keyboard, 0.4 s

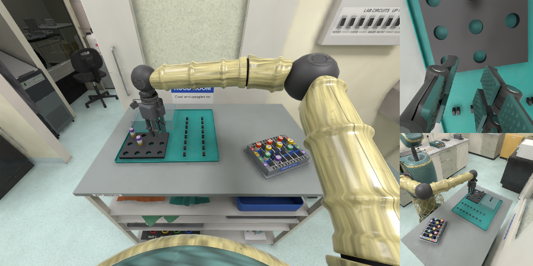R -183 432 500, 0 100 0, 42 0 91, 29. Head 11 42. Camera 553, 0 66 75, 100 0 0

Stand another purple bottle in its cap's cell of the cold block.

> a80 f9 w16
